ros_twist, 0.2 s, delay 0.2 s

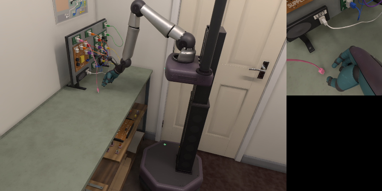R 581 -10 906, 38 56 -74, 55 -78 -31, 14, tips 15 26 124, 15 67 125, 7 43 74, -10 41 66, -21 39 59. Base. Camera 120 1258 1667, 11 -84 -53, -98 -17 7

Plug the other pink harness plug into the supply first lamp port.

twist: {linear: {x: -0.002, y: -0.001, z: -0.002}, angular: {x: 0.00, y: 0.00, z: 0.00}}
gripper: {position: 0.014}
thumb: {thumb_x: 0.000, thumb_y: 0.000, thumb_z: 0.000}
index: {index_x: 0.000, index_y: 0.000, index_z: 0.000}
middle: {middle_x: 0.000, middle_y: 0.000, middle_z: 0.000}
ring: {ring_x: 0.000, ring_y: 0.000, ring_z: 0.000}
little: {little_x: 0.000, little_y: 0.000, little_z: 0.000}
cmd_vel: {linear: {x: 0.000, y: 0.000}, angular: {z: 0.00}}
